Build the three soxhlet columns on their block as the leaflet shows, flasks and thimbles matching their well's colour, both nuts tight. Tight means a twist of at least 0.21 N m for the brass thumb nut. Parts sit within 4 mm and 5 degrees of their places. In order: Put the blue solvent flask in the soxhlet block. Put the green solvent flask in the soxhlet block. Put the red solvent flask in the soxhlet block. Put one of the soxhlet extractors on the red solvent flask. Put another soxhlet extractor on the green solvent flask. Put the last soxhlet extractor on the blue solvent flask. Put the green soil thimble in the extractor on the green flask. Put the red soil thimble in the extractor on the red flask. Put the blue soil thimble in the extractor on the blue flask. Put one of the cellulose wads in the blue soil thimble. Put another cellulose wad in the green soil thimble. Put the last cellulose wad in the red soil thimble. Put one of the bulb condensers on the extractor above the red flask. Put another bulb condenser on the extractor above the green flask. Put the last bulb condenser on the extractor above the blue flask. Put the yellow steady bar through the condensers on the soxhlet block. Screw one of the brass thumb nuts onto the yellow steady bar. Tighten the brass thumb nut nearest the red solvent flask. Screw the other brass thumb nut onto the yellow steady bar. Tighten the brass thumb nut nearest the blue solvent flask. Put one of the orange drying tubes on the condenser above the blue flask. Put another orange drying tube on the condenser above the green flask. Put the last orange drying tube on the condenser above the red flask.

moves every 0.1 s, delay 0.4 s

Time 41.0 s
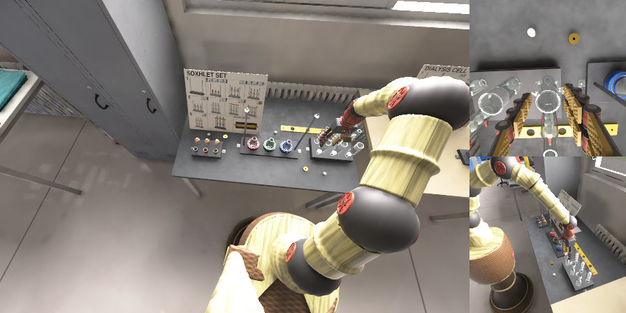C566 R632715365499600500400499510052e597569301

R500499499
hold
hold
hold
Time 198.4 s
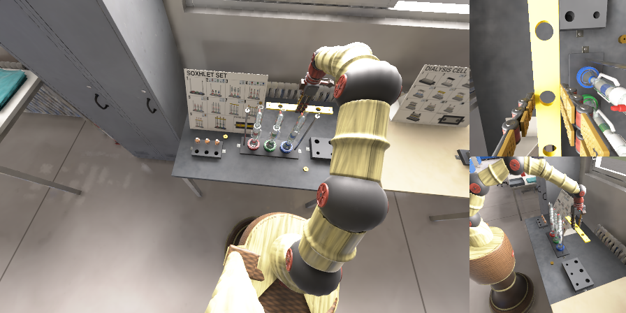C566 R592690406500600501490501401039e574570314

R478455481
R477456478
R476459474
R475467469499499500500
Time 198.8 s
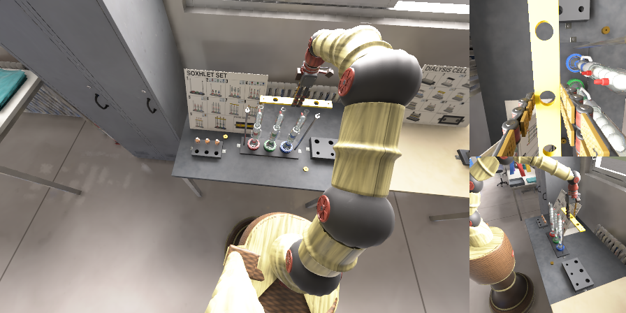C566 R581672401500600501490501401039e568558304

R476476466
R479490468
R484502474
R491511484
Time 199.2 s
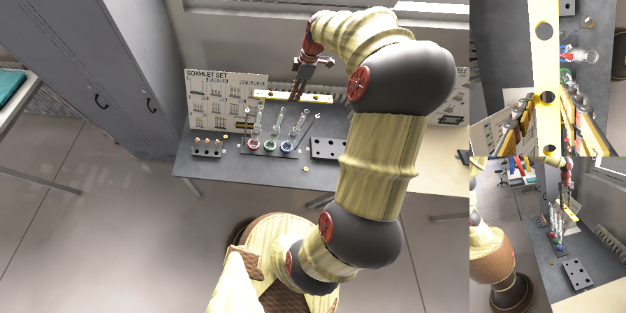C566 R571654392500600501490501401039e563548292

R496513492
R499509497
hold
hold
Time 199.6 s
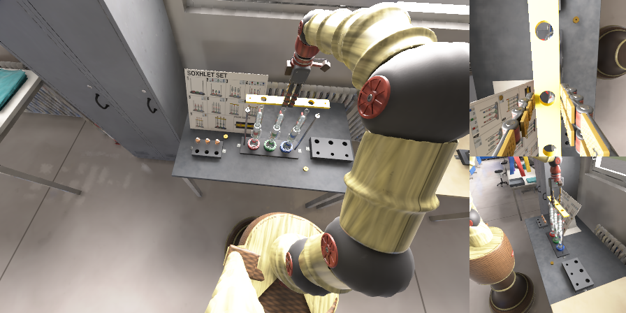C566 R562649380501600500491500400039e560541281

hold
hold
R501498498
hold
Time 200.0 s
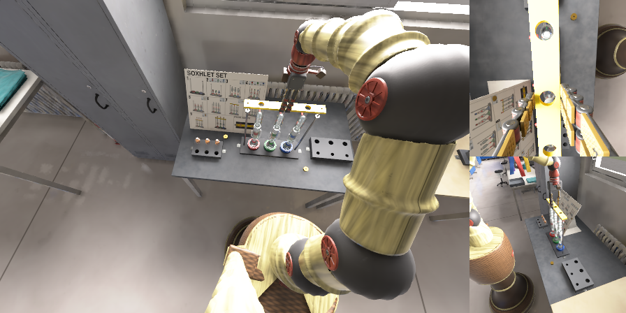C566 R561654378500600499491499400039e559542281

R501499498
R501501498
R501503499
R501503499
R501503499
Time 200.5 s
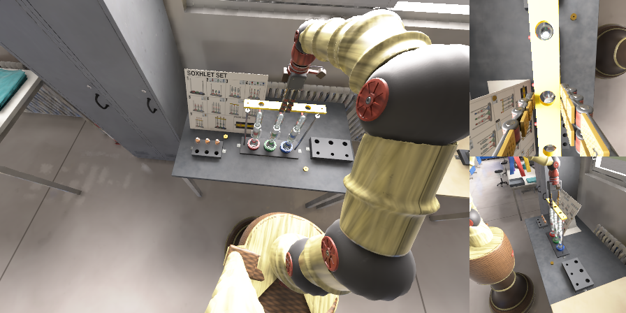C566 R561654377500600500491500400039e559541281

R501503498
R501503498
R500503498
R500503498
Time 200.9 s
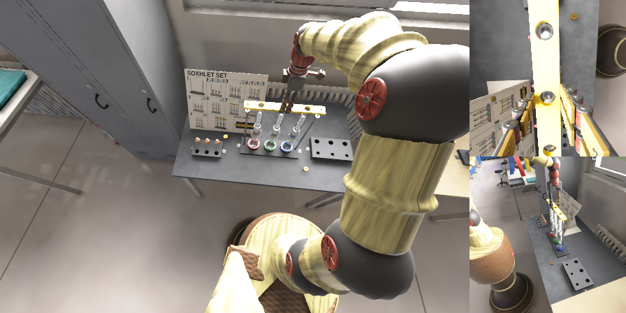C566 R561655378500600500491500400039e559542282

R501503498
R501503499
R501503499
R501503499
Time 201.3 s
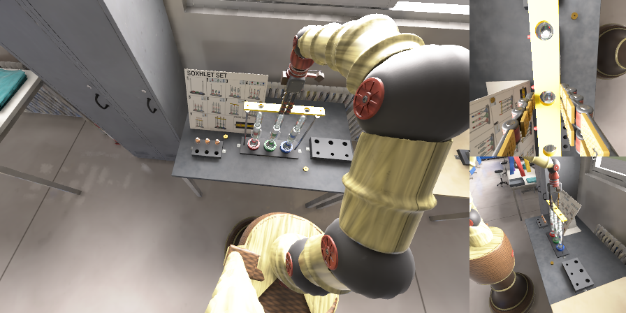C566 R561658378500600500491500400039e559542282

R501503498
R500502498
R500502499
R501502499
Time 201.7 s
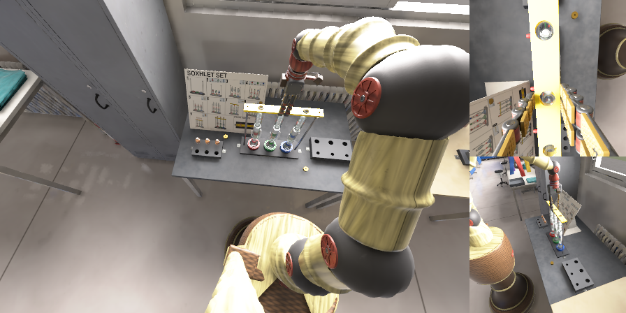C566 R561660378500600500490500400039e559543283

R501503499
R501501499
R501498498
hold
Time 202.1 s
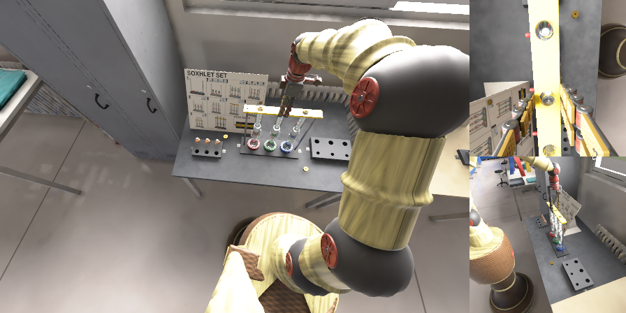C566 R561662377500600500491500400039e559544284

hold
hold
hold
hold
R501498499500500500515
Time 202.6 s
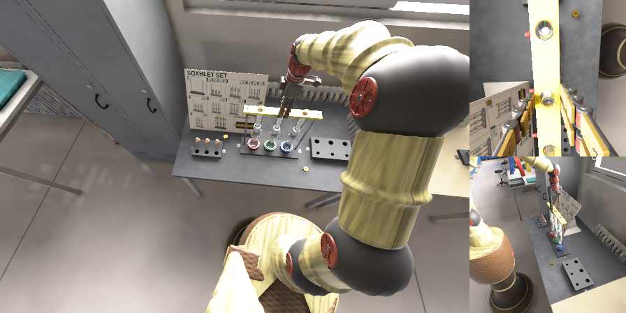C566 R561663377500600500491500400039e559544284

R501498499500500500510
hold
hold
hold
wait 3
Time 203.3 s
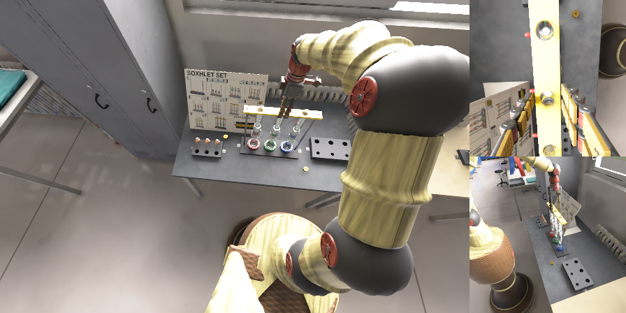C566 R561663378500600500491500400047e559544284

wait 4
R501486498
R500473499
R496466504
R490471511500498500508
R481483524500493500500
R473496533500488500500
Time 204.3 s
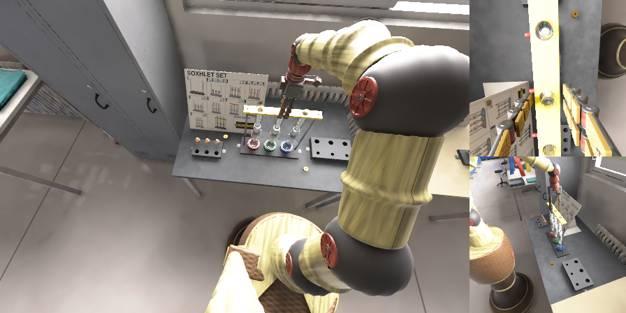C566 R561662377500600499491499400050e559544283

R468506537499485500500
R466509536500484500500
R464513532501483501500
R464517528501483501500
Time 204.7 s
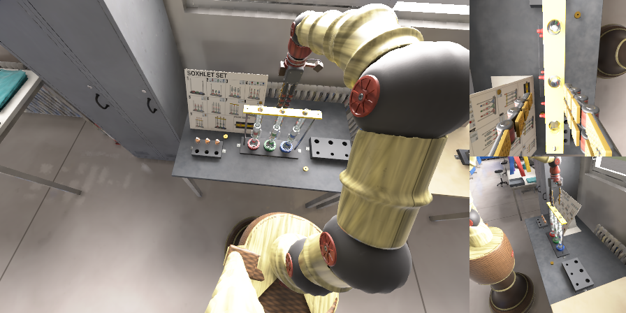C566 R556650384500600500495500400050e557543286

R466527522501484501500
R468535517502484501500
R472541511502484500500
R474543506501484500500
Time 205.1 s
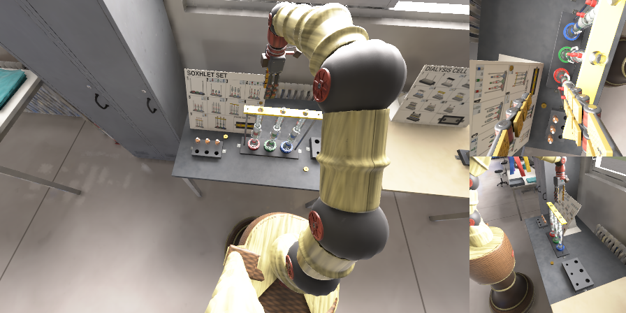C566 R542654399500600499519499402056e552552299

R474544502501483501500
R474545499501483501500
R474545496501484501500
R474545494501484501500
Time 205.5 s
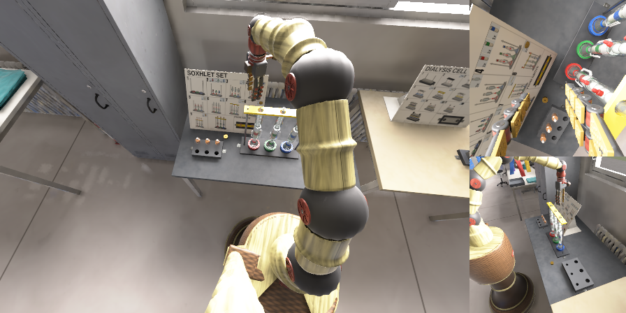C566 R528669407501600499542499409057e545563309

R475544491501484501500
R476544489501484500500
R477544487501484500500
R477545485501484501500
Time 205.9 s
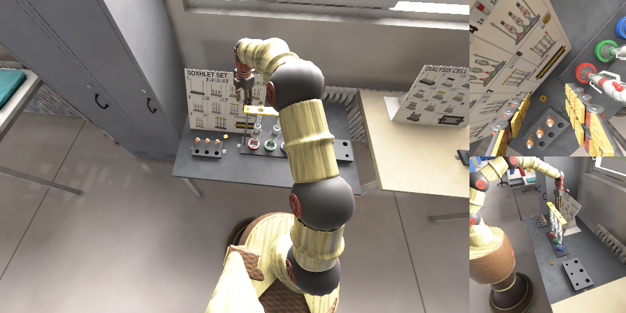C566 R516689408500600499563499422057e538573315

R478545484500484501500
R479544483500484500500
R481542485501485500500
R485539487501487501500
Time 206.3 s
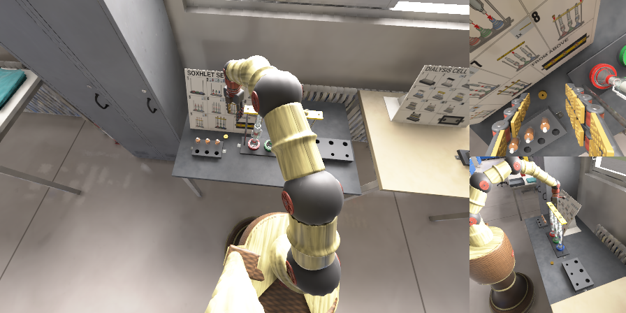C566 R506708404501600499580499440057e532582319

R492531491
R497523495501498501500
R499511498
hold
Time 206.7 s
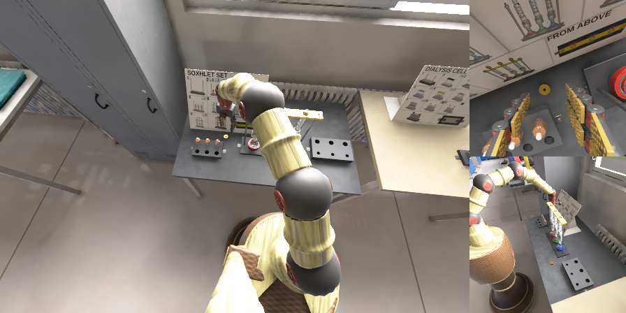C566 R496728398501600499592499460057e525592321

hold
R501498498
R501500498500500500486
R501506499
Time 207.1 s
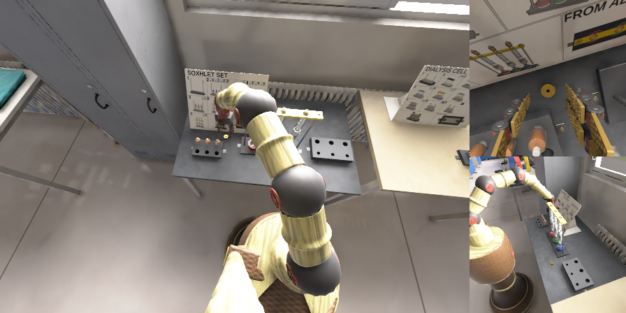C566 R494740396500600500594500466058e523599323

R501513499
R501517498
R500517498500500500500
R500514498
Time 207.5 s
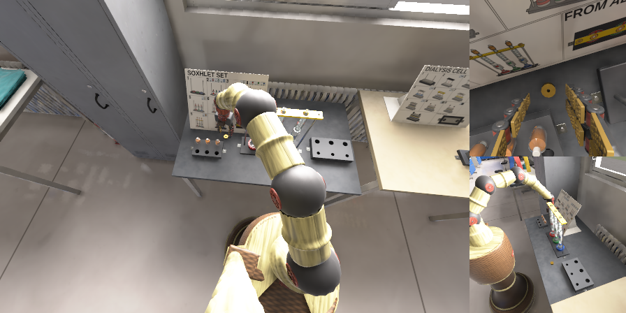C566 R494740396500600500594500466057e523599323

R501509499
R501504499
hold
hold
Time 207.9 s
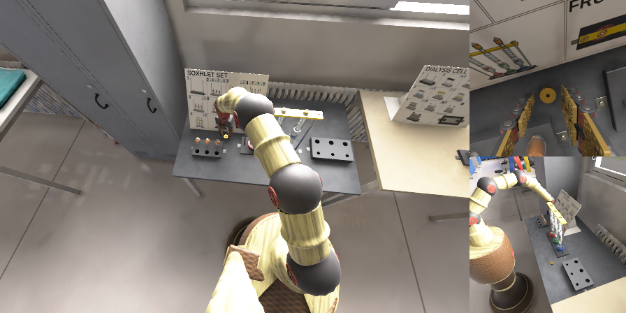C566 R494747395500600499594500466044e522604325

R501497499500500500471
hold
hold
R500498499
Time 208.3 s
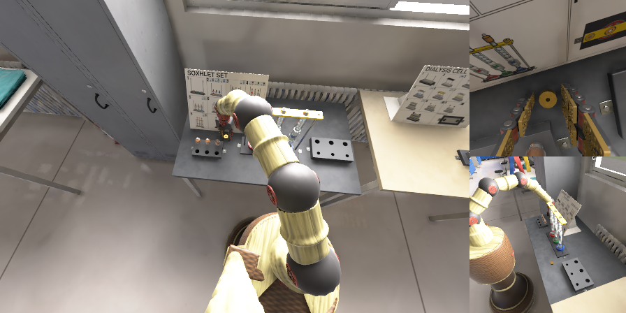C566 R494750395500600499594500466043e522607325

hold
hold
hold
hold
hold
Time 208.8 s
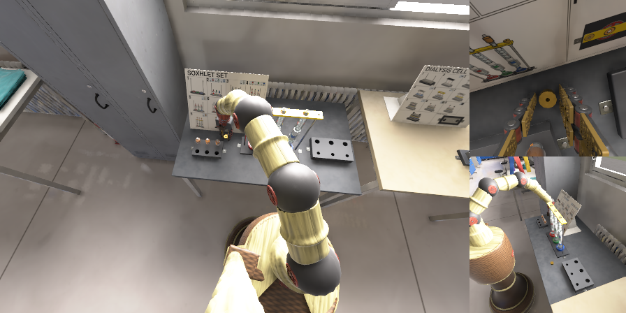C566 R494750396500600499594499466033e522607325

hold
hold
hold
hold
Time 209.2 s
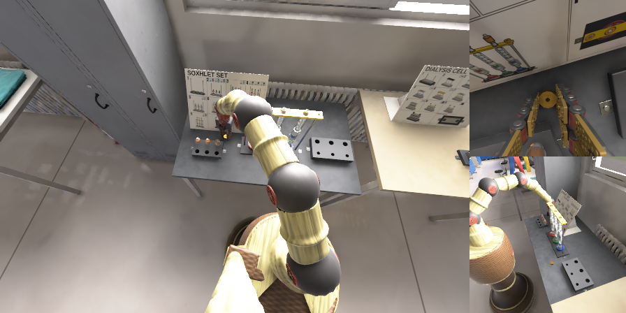C566 R494750395500600499594499466026e522607325

hold
R501485499
R502472499
R504458498500499500500
R506452495500498500500
R507447495500497500500
R508447495499497500500
R508448495499497500500
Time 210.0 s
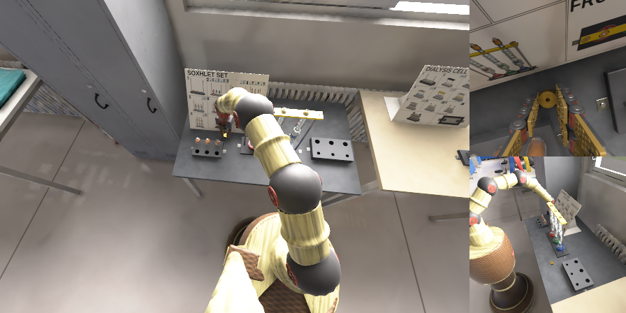C566 R494745395500600500594500466026e523602324

R507448495499497500500
R507447495499497499500
R508447495499497499500
R508447495499497500500
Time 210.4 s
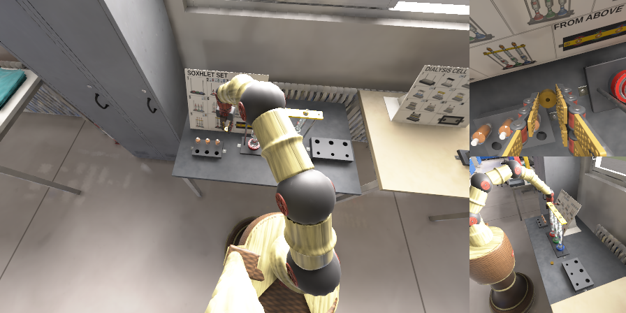C566 R497724394500600500595500470026e526586318

R508448495499497500500
R508447495500497500500
R508447495500497500500
R508447495499497500500
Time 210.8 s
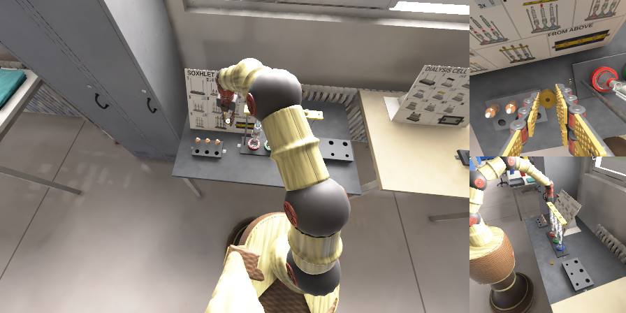C566 R499702393500600500597500474026e530572311

R508447495499497499500
R511449493499497499500
R516452490500497500500
R526460486500497500500
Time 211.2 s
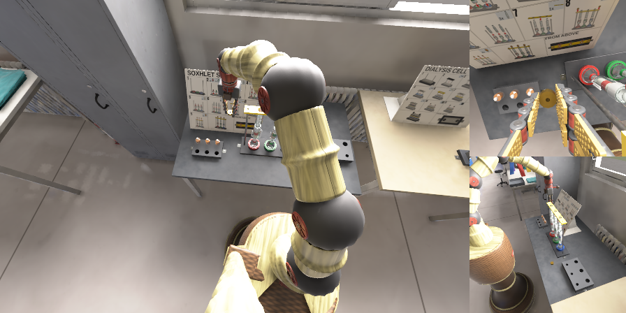C566 R503681391499600501598501478026e534561303

R534471482499497500500
R534485482
R528497485
R518508489500499499500
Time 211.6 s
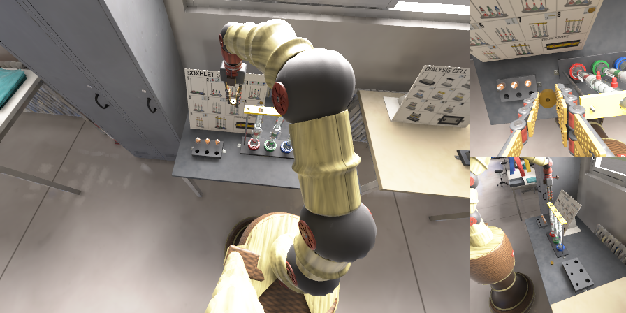C566 R507660389500600500598500483026e538551294

R509512494500499499500
R503508497
hold
hold
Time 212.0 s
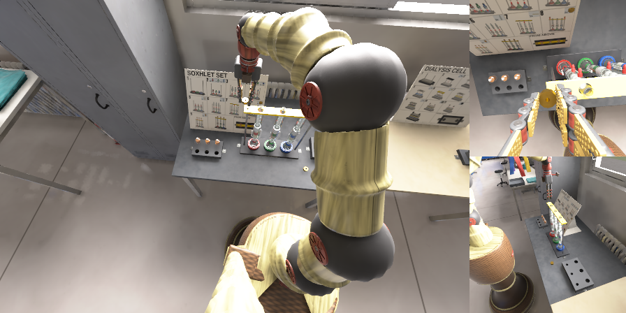C566 R520653383499600500599501485026e544545287

hold
hold
hold
R501499499
